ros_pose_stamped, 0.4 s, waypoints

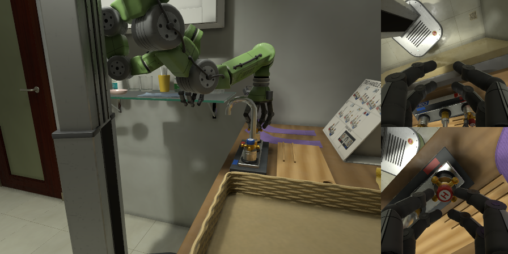R 489 65 114, 0 0 -100, 90 43 0, 29, tips 18 -23 147, 18 23 147, -18 12 144, -18 -12 144. L 244 171 191, 0 0 -100, 70 71 0, 24, tips 18 20 147, 18 -20 147, -18 -20 147, -18 20 147. Base. Camera 156 -793 345, 8 96 -26, 100 -9 -1
right_pose: {position: {x: 0.4888, y: 0.0650, z: 0.1136}, orientation: {x: -0.535, y: -0.845, z: 0.000, w: 0.000}}
right_gripper: {position: 0.0294}
right_thumb: {thumb_x: 0.0181, thumb_y: -0.0225, thumb_z: 0.1468}
right_index: {index_x: 0.0184, index_y: 0.0228, index_z: 0.1469}
right_middle: {middle_x: -0.0184, middle_y: 0.0122, middle_z: 0.1439}
right_ring: {ring_x: -0.0184, ring_y: -0.0119, ring_z: 0.1440}
left_pose: {position: {x: 0.2443, y: 0.1707, z: 0.1910}, orientation: {x: -0.381, y: -0.925, z: 0.000, w: 0.001}}
left_gripper: {position: 0.0237}
left_thumb: {thumb_x: 0.0184, thumb_y: 0.0199, thumb_z: 0.1465}
left_index: {index_x: 0.0184, index_y: -0.0197, index_z: 0.1469}
left_middle: {middle_x: -0.0184, middle_y: -0.0197, middle_z: 0.1469}
left_ring: {ring_x: -0.0184, ring_y: 0.0197, ring_z: 0.1469}
base: {forward: 0.0000, left: 0.0000, turn_left: 0.000}

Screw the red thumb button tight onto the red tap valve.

right_pose: {position: {x: 0.4891, y: 0.0658, z: 0.1136}, orientation: {x: -0.534, y: -0.845, z: 0.000, w: 0.000}}
right_gripper: {position: 0.0436}
right_thumb: {thumb_x: 0.0181, thumb_y: -0.0297, thumb_z: 0.1467}
right_index: {index_x: 0.0184, index_y: 0.0298, index_z: 0.1467}
right_middle: {middle_x: -0.0184, middle_y: 0.0286, middle_z: 0.1465}
right_ring: {ring_x: -0.0184, ring_y: -0.0295, ring_z: 0.1464}
left_pose: {position: {x: 0.2442, y: 0.1700, z: 0.1911}, orientation: {x: -0.381, y: -0.925, z: -0.001, w: 0.000}}
left_gripper: {position: 0.0247}
left_thumb: {thumb_x: 0.0184, thumb_y: 0.0203, thumb_z: 0.1471}
left_index: {index_x: 0.0184, index_y: -0.0200, index_z: 0.1470}
left_middle: {middle_x: -0.0184, middle_y: -0.0200, middle_z: 0.1470}
left_ring: {ring_x: -0.0184, ring_y: 0.0201, ring_z: 0.1470}
base: {forward: -0.0005, left: -0.0001, turn_left: 0.000}
